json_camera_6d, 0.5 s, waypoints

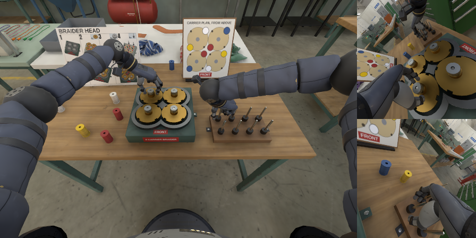R 182 -21 654, 0 62 78, 85 -42 33, 44, tips 15 17 124, 24 76 126, 7 77 125, -10 41 66, -22 40 59. L -130 -130 689, 1 61 79, -100 8 -5, 41, tips 15 -20 124, 24 -76 126, 5 -75 125, -10 -41 61, -22 -40 55. Base. Head 0 52. Camera 571, 0 -62 -78
{"right": {"position": [0.182, -0.021, 0.654], "rotation": [-0.532, -0.664, 0.525, 0.847, -0.416, 0.331], "gripper": 0.044, "thumb": [0.015, 0.017, 0.124], "index": [0.024, 0.076, 0.126], "middle": [0.007, 0.077, 0.125], "ring": [-0.010, 0.041, 0.066], "little": [-0.022, 0.040, 0.059]}, "left": {"position": [-0.130, -0.130, 0.689], "rotation": [0.092, 0.786, -0.612, -0.996, 0.076, -0.052], "gripper": 0.041, "thumb": [0.015, -0.020, 0.124], "index": [0.024, -0.076, 0.126], "middle": [0.005, -0.075, 0.125], "ring": [-0.010, -0.041, 0.061], "little": [-0.022, -0.040, 0.055]}, "base": [0.000, 0.000, 0.000], "head": [0.000, 0.902]}

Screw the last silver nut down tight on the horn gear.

{"right": {"position": [0.182, -0.020, 0.655], "rotation": [-0.532, -0.664, 0.525, 0.847, -0.416, 0.331], "gripper": 0.045, "thumb": [0.014, 0.017, 0.125], "index": [0.024, 0.076, 0.126], "middle": [0.007, 0.077, 0.125], "ring": [-0.010, 0.041, 0.066], "little": [-0.022, 0.040, 0.060]}, "left": {"position": [-0.130, -0.129, 0.689], "rotation": [0.305, 0.745, -0.593, -0.952, 0.243, -0.185], "gripper": 0.041, "thumb": [0.015, -0.019, 0.124], "index": [0.024, -0.075, 0.126], "middle": [0.006, -0.075, 0.126], "ring": [-0.010, -0.040, 0.066], "little": [-0.021, -0.039, 0.059]}, "base": [0.000, 0.000, 0.000], "head": [0.001, 0.902]}
